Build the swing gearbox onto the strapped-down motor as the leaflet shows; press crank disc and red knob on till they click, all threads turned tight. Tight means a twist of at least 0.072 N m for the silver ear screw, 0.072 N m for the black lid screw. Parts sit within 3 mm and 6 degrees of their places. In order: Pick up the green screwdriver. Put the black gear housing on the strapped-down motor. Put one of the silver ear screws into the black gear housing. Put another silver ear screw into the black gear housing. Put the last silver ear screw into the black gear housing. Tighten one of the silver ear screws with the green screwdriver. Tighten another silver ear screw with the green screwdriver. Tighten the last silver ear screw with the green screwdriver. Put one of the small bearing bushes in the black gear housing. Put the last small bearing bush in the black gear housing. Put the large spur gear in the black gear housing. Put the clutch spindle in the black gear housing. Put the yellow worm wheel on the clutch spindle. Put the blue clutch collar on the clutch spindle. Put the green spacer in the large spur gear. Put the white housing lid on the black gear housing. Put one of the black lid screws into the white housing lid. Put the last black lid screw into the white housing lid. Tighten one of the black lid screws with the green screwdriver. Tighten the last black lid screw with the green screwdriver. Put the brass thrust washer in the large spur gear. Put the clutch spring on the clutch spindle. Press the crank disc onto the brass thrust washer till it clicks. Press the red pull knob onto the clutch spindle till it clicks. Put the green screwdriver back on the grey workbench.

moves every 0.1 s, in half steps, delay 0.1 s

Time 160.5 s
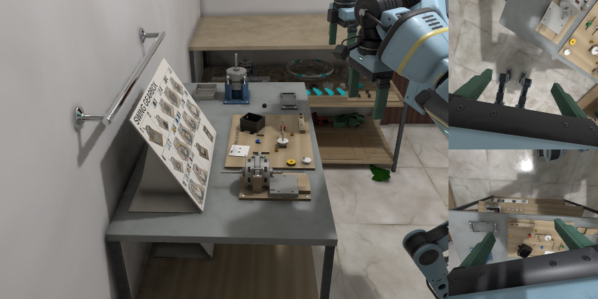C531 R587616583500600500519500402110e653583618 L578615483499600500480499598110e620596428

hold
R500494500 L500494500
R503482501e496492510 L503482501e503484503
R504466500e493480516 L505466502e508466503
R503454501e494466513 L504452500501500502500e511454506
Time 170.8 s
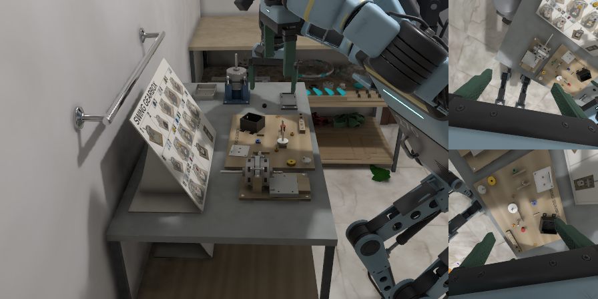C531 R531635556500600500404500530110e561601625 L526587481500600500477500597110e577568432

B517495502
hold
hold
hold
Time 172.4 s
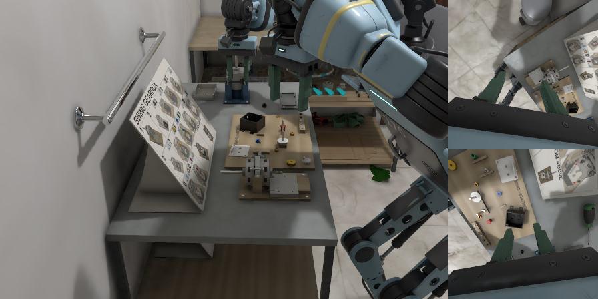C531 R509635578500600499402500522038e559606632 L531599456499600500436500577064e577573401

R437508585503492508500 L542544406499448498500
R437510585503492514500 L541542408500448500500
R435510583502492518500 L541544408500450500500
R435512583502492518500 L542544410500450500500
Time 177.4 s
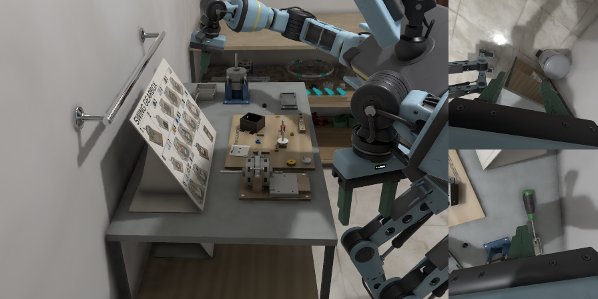C531 R480643616482598501402482512006e563610635 L555626399500600500403500477064e619596362

R459542545485504482531
R460546542485502482500
R466554534486502484500
R475558520492502490500
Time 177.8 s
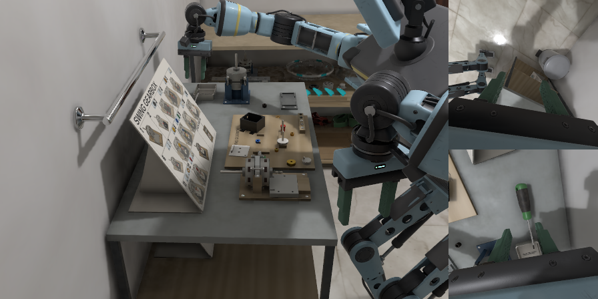C531 R472652624495599489401497515045e552610627 L555626399500600500403500477064e619596362

R485560505
R495554498
R499546496
R499528498
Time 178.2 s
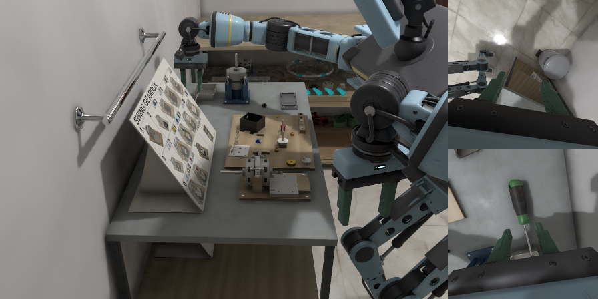C531 R469664625498599487401500516045e547614622 L555626399500600500403500477064e619596362

hold
hold
hold
R500520494
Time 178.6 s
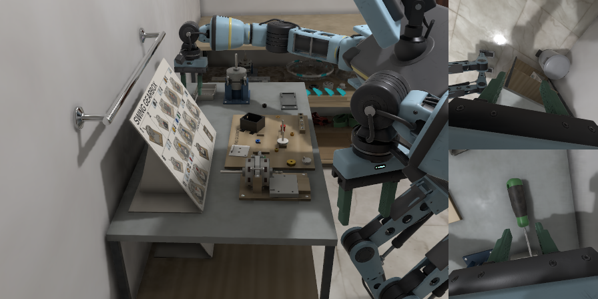C531 R469667625498599487401500516045e547616622 L555626399500600500403500477064e619596362

R498540490
R498548490500502500500
R497544491
R498538494
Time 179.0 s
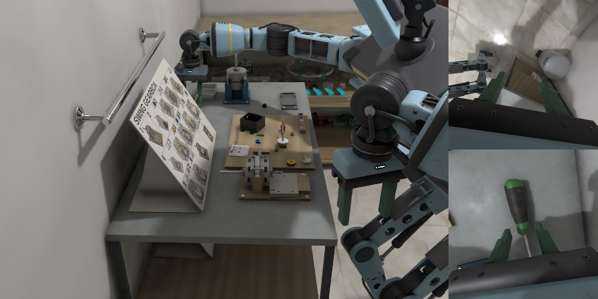C531 R469675623498599487401500517045e547618623 L555626399500600500403500477064e619596362

R499530496
R501518497
R501506497
hold
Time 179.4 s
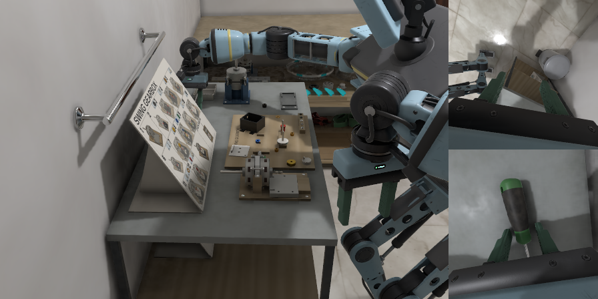C531 R469680623498599487401500517045e547621622 L555626399500600500403500477064e619596362

R500500500500500500460
R500500500500500500460
R500500500500500500460
R500500500500500500472
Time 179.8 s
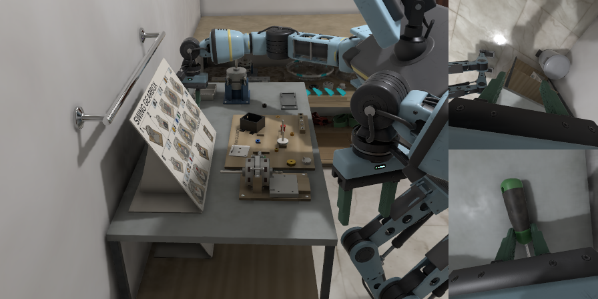C531 R469680622498599487401500517027e547621622 L555626399500600500403500477064e619596362

hold
hold
R500482500
R500464500
R500456500
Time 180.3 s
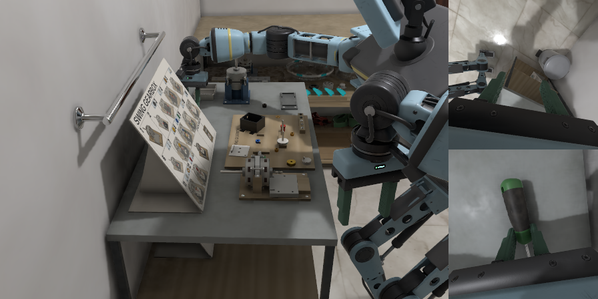C531 R469679622498599487401500517027e547621622 L555626399500600500403500477064e619596362

R500462500
R498478501
R498492501
hold
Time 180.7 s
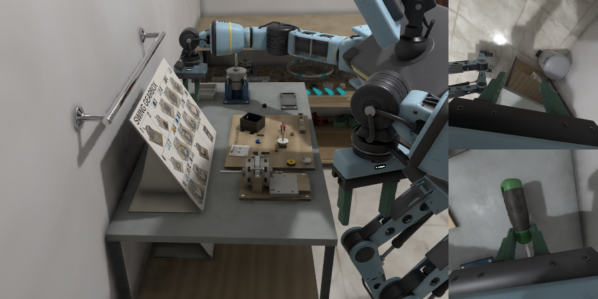C531 R469671623498599487401500517027e547618622 L555626399500600500403500477064e619596362

hold
R506472498
R511440494
R519414489e514462516
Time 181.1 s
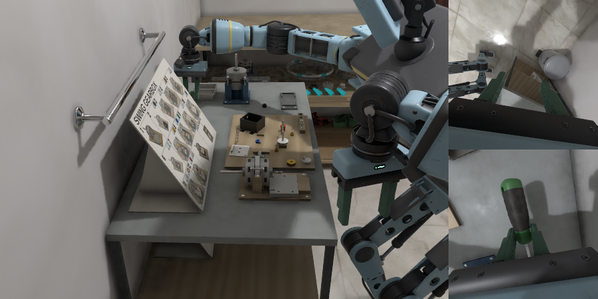C531 R469670622498599487401500517027e547617623 L555626399500600500403500477064e619596362

R527402480
R533400473
R536406464497498499500
R543426442496496499500
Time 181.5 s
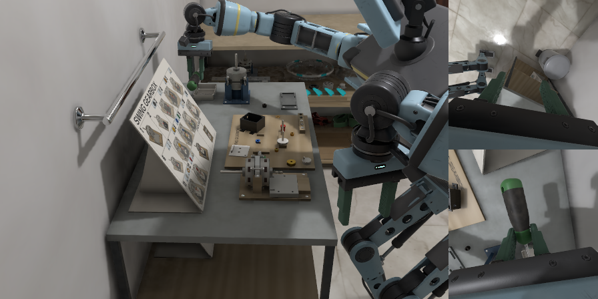C531 R475647617497599487401499517027e552610626 L555626399500600500403500477064e619596362

R547448419496492499500
R549470407495490498500
R549484401493490498500
R550490397491490499500
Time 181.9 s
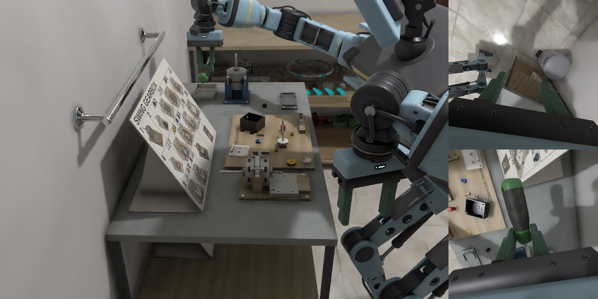C531 R485637600498599484401500511026e556608630 L555626399500600500403500477064e619596362

R549490395491490499500
R548490397493490498500e496494495
R548490397493490498500e490490491
R548490397492490501500e488494490
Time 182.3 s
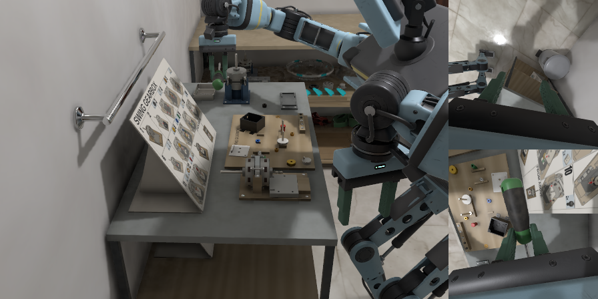C531 R495634578499598479400500504026e556608630 L555626399500600500403500477064e619596362

R549492395492490501500e481494483
R548492399494492500500e475494477
R548494397496490499500e471490472 L499502503503500501500
R546496400499490498500e466484466 L497504520516500503500
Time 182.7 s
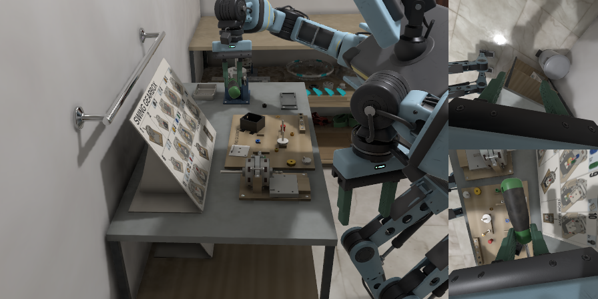C531 R504633559500597475400500498026e552607627 L555626399500600500403500477064e619596362

R549496401502490499500 L492506541532500507500
R549498401502490499500 L488510560547500513500
R549498401502490499500 L485510576559500515500
R547500402502492499500 L485508580562500513500
